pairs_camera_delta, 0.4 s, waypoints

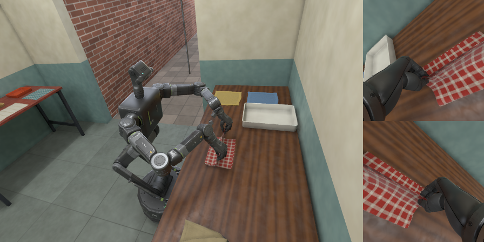R 230 208 1203, -1 75 66, 95 21 -22, 0, tips 19 40 124, 22 55 126, 3 53 126, -13 48 122, -28 49 109. L 302 71 1376, -5 81 59, -95 -22 23, 0, tips 16 -41 124, 22 -53 127, 4 -49 125, -13 -47 122, -28 -49 109. Base. Camera 986, -13 -80 -58

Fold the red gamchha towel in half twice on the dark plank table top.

R: position x=+21 y=+14 z=+3 rotation rx=+0.1 ry=+0.3 rz=+0.3 thumb thumb_x=+1 thumb_y=+32 thumb_z=-17 index index_x=-2 index_y=-21 index_z=-10 middle middle_x=+1 middle_y=-12 middle_z=-6 ring ring_x=+1 ring_y=+0 ring_z=+0 little little_x=+0 little_y=+0 little_z=+0 | L: position x=+20 y=+15 z=+1 rotation rx=+0.0 ry=-0.5 rz=-0.2 thumb thumb_x=+4 thumb_y=-33 thumb_z=-17 index index_x=-4 index_y=+24 index_z=-11 middle middle_x=+1 middle_y=+8 middle_z=-5 ring ring_x=+0 ring_y=+0 ring_z=+0 little little_x=+0 little_y=+0 little_z=+0 | base forward=+0 left=+0 turn_left=+0.0
